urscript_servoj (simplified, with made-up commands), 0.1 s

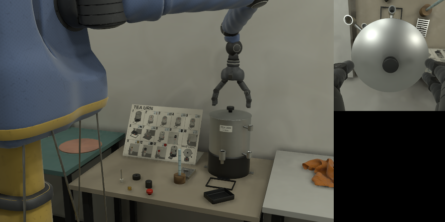R joints 98 34 -118 73 -69 13 32, 918 -334 353, -2 1 -100, -15 99 1, 140, tips 0 -82 177, 15 80 178, -15 80 178. Torso joints 923. Base. Camera -774 -907 779, 85 46 -26, 48 -88 -1
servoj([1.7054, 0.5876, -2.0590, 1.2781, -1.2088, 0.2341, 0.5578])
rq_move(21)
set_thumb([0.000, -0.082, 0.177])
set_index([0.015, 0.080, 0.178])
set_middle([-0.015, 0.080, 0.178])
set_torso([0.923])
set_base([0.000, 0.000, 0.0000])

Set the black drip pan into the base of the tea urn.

servoj([1.7557, 0.6302, -2.0675, 1.3608, -1.2141, 0.2350, 0.5257])
rq_move(24)
set_thumb([0.000, -0.077, 0.178])
set_index([0.015, 0.078, 0.179])
set_middle([-0.015, 0.077, 0.180])
set_torso([0.922])
set_base([0.000, 0.000, -0.0001])
